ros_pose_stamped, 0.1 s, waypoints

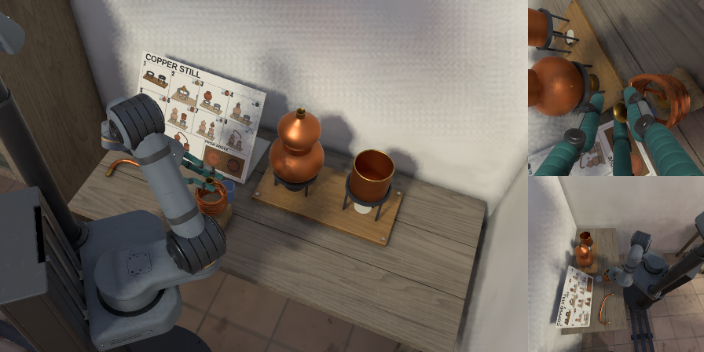R 310 273 921, 68 -11 -72, -51 -79 -35, 30. Base. Camera 171 -600 2121, 18 57 -80, 95 -30 1
pose: {position: {x: 0.3099, y: 0.2728, z: 0.9215}, orientation: {x: -0.871, y: 0.319, z: -0.366, w: 0.068}}
gripper: {position: 0.0295}
base: {forward: 0.0000, left: 0.0000, turn_left: 0.000}

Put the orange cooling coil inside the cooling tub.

pose: {position: {x: 0.3204, y: 0.2524, z: 0.9839}, orientation: {x: -0.870, y: 0.322, z: -0.366, w: 0.070}}
gripper: {position: 0.0201}
base: {forward: 0.0002, left: -0.0001, turn_left: 0.001}
